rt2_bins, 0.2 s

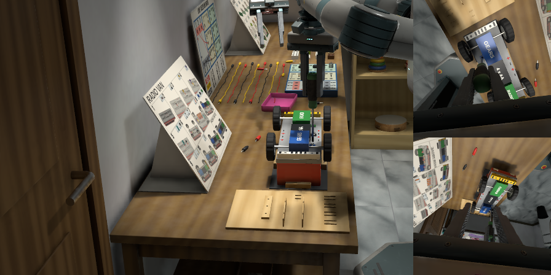R 544 -192 316, 0 66 -75, -100 0 0, 52. L 465 161 252, 0 0 -100, 89 -46 0, 29. Base. Camera 718 1789 760, 3 -93 -36, -100 -1 -6

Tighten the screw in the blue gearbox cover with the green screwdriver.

0 128 128 128 128 128 128 152 128 128 128 128 128 209 218 128 128 128
